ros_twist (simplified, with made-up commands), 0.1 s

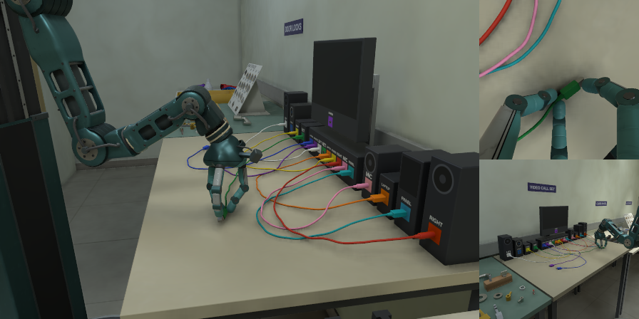R 470 7 868, 1 -24 -97, -85 -51 11, 28, tips 0 -12 153, 38 22 152, -9 5 153. Base. Camera 694 -684 1210, -25 92 -30, 97 25 -3

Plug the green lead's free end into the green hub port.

twist: {linear: {x: 0.000, y: 0.000, z: 0.000}, angular: {x: 0.00, y: 0.00, z: 0.00}}
gripper: {position: 0.028}
thumb: {thumb_x: 0.000, thumb_y: 0.000, thumb_z: 0.000}
index: {index_x: 0.000, index_y: 0.000, index_z: 0.000}
middle: {middle_x: 0.000, middle_y: 0.000, middle_z: 0.000}
cmd_vel: {linear: {x: 0.000, y: 0.000}, angular: {z: 0.00}}
